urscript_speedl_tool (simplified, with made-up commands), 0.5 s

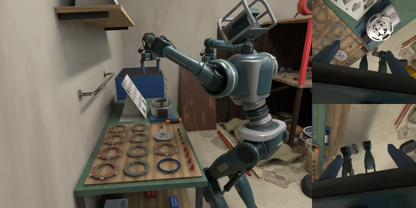R 368 249 1454, 0 100 0, 79 0 62, 110. L -42 199 1325, 0 100 0, 79 0 62, 110. Base. Camera 536, -1 30 95, 100 5 0

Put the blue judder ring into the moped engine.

right: speedl(in_tool([0.000, 0.000, 0.000, 0.00, 0.00, 0.00]), a=5)
right: rq_move(0)
left: speedl(in_tool([-0.085, -0.052, 0.040, 0.00, 0.00, -0.17]), a=5)
left: rq_move(101)
set_base([0.000, 0.000, 0.000])
